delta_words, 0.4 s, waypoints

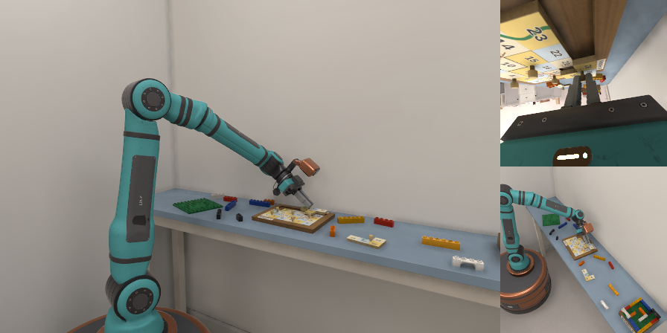R 225 322 1140, 63 64 -44, 57 1 82, 10. Camera 373, 0 15 99, 100 0 0

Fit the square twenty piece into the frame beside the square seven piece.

R left 1 down 3 away 1 tipaway 0 close 10
